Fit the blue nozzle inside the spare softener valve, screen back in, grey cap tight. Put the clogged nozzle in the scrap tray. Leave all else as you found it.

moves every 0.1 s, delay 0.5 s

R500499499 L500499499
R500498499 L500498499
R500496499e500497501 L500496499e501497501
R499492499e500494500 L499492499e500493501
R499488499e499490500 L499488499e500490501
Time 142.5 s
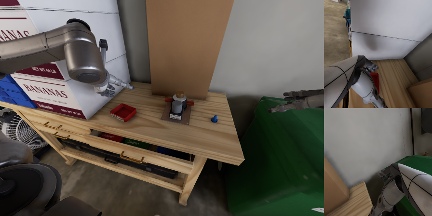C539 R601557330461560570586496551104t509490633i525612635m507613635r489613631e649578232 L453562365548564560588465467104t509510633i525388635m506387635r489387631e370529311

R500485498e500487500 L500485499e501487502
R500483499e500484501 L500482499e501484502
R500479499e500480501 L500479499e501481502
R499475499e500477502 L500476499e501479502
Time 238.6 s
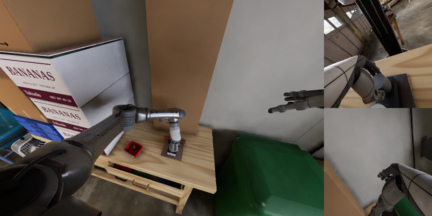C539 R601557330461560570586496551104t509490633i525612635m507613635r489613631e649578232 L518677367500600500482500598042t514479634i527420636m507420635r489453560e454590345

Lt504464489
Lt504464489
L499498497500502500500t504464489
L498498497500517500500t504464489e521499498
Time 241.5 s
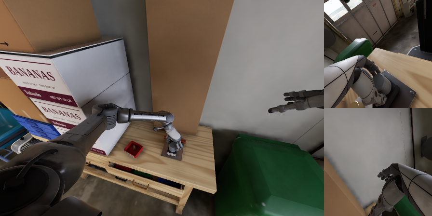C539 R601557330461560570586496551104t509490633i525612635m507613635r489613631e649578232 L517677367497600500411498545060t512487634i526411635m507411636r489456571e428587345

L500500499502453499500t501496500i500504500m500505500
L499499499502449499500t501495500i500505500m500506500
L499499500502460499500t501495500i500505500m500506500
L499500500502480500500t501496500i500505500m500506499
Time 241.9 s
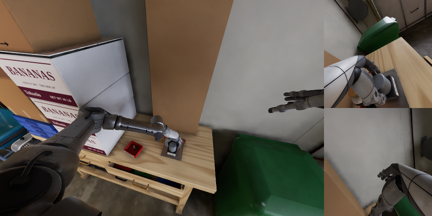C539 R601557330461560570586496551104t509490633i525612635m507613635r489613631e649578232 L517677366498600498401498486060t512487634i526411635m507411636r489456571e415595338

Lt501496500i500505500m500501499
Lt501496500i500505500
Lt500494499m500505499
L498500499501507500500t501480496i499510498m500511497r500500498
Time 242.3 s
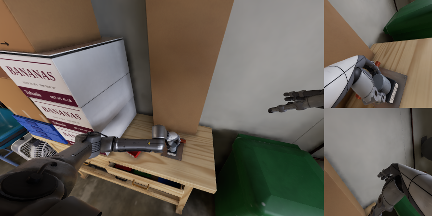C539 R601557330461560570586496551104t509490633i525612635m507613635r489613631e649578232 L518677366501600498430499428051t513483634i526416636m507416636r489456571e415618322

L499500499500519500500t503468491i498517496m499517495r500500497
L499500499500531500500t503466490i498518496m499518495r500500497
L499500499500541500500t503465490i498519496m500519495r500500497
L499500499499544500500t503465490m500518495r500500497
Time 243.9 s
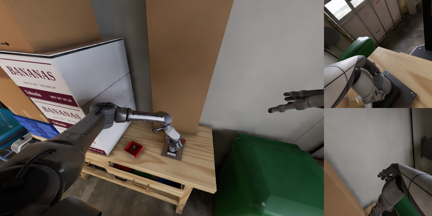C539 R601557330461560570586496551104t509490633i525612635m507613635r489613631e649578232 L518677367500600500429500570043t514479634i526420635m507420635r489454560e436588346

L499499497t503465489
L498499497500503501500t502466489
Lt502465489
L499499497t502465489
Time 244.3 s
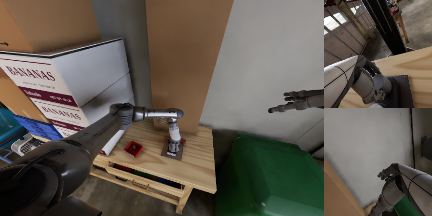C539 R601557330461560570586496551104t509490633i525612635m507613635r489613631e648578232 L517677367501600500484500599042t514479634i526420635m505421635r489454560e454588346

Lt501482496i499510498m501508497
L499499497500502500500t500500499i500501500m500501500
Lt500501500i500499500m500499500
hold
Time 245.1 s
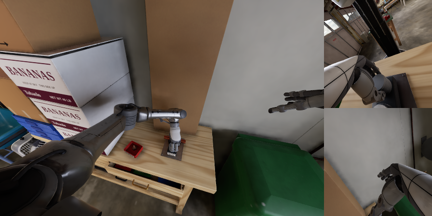C539 R601557330461560570586496551104t509490633i525612635m507613635r489613631e649578232 L518677366500600500487500599046t513482634i525419635m505421635r489454560e456589345

Lt499509500i500491500m502491500r500501506
Lt499505500i500495500r500501506
Lr500501506
L497500500t500499500
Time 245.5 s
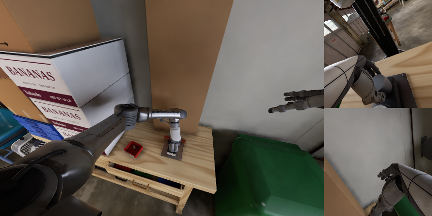C539 R601557330461560570586496551104t509490633i525612635m507613635r489613631e649578232 L518677366500600500489500599050t513483634i525416635m505418635r489454560e456589345

Lr500501503
L498499500
hold
L499499499
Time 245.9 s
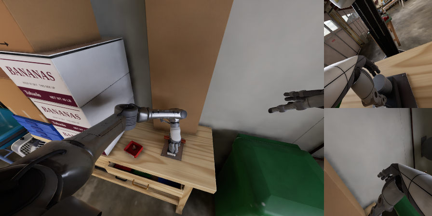C539 R601557330461560570586496551104t509490633i525612635m507613635r489613631e648578232 L518677366500600500489500599066t512490634i525409635m506409635r489456568e456589346

L499498499t500502500i500498500m500498500
L499492499t499505500i500495500m500495500
L498484499t500501500i500499500m500498500
L496475499500498501500t500503500i500497500m500497500e492484506
L493468498500496502500t499503500i500497500m500497500e487480508
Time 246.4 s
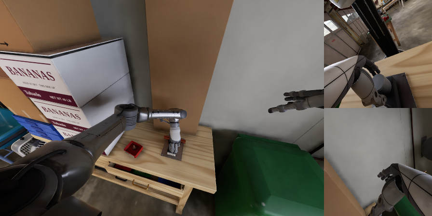C539 R601557330461560570586496551104t509490633i525612635m507613635r489613631e649578232 L517677367500600500489500599065t512490634i525409635m507409635r489457571e456589345

L484469497499489504500e476481507
L474474496498480506500e464485505
L463475495496472509500e454482503
L457473495494468510500e449479500
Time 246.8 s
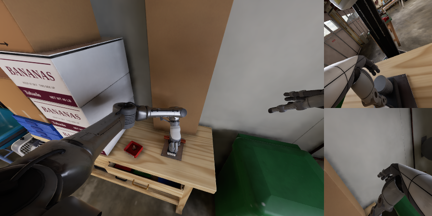C539 R601557330461560570586496551104t509490633i525612635m507613635r489613631e648578232 L517671366499600500488500599071t512492634i525405635m507405635r489457571e453585347

L460474495494470509500
L466478496494474507500
L476485497495482505500
L485491498497489503500
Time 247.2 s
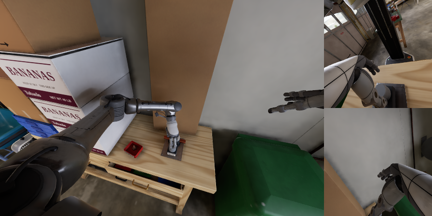C539 R601557330461560570586496551104t509490633i525612635m507613635r489613631e648578232 L507659365490599497462499593077t511495634i525403635m507403635r489457571e437576350

L494496499
L498498499
hold
hold
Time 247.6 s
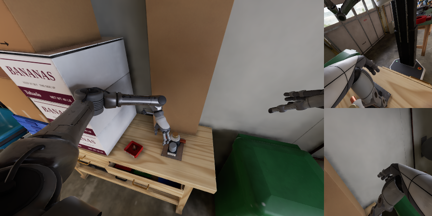C539 R601557330461560570586496551104t509490633i525612635m507613635r489613631e649578232 L493650363483597484431500572077t511495634i526403635m507403635r489457571e419569348

hold
hold
L500499499
hold
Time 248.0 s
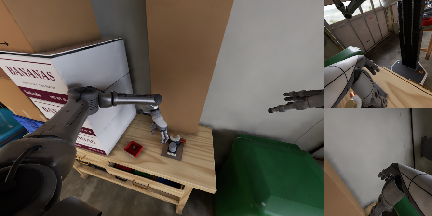C539 R601557330461560570586496551104t509490633i525612635m507613635r489613631e649578232 L491649363483597483428500569077t511495634i526403635m507403635r489457571e417568347

L500500499
hold
hold
hold
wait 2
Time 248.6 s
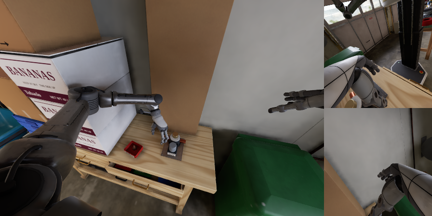C539 R601557330461560570586496551104t509490633i525612635m507613635r489613631e649578232 L491649363483597483428500569077t511495634i526403635m507403635r489457571e417568347

hold
hold
hold
hold
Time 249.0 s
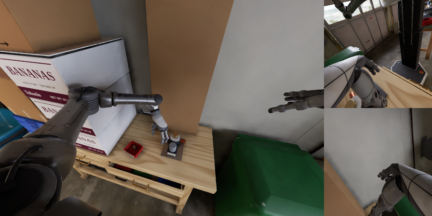C539 R601557330461560570586496551104t509490633i525612635m507613635r489613631e649578232 L492649363483597483428500569077t511495634i526403635m507403635r489457571e417568347

hold
hold
hold
hold
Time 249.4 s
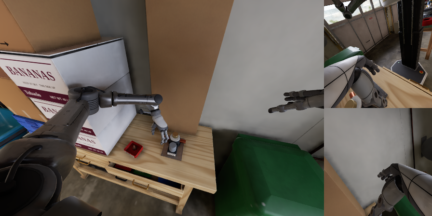C539 R601557330461560570586496551104t509490633i525612635m507613635r489613631e649578232 L491649363483597483428500569077t511495634i526403635m507403635r489457571e417568347

done
